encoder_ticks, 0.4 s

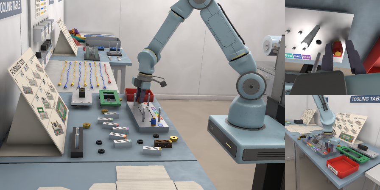R joints 27 32 4 119 2 27 -58, 483 -172 43, 13 5 -99, 33 -95 0, 25. Torso joints 510. Base. Camera 748 1255 480, -18 -94 -27, -98 17 7
2359,2407,2090,3404,2072,2359,1384,25,510,0,0,2048

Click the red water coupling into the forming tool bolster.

2355,2392,2087,3403,2065,2377,1384,30,510,0,0,2048
